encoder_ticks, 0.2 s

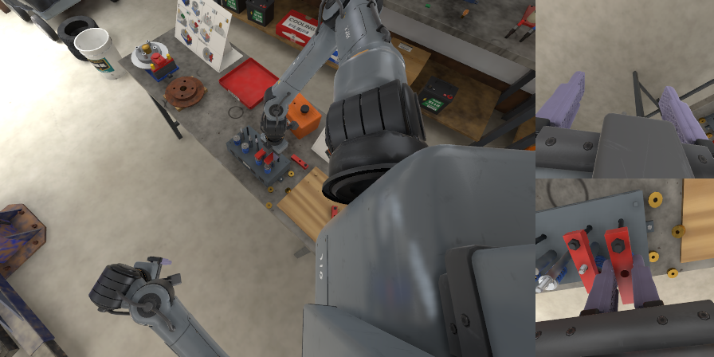R joints -37 84 -22 105 -32 -18 44, 179 -503 179, 0 0 -100, -77 64 0, 21. L joints 18 -7 -37 86 21 -106 17, 463 -7 302, 0 0 -100, 0 -100 0, 94. Torso joints 773. Base. Head -85 68. Camera 165 -57 1021, 3 -37 -93, -100 -9 0
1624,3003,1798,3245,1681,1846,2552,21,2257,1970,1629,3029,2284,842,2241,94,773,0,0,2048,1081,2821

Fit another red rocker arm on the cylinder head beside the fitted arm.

1641,2972,1796,3226,1667,1837,2528,0,2256,1970,1629,3029,2284,842,2241,94,773,0,0,2048,1081,2821
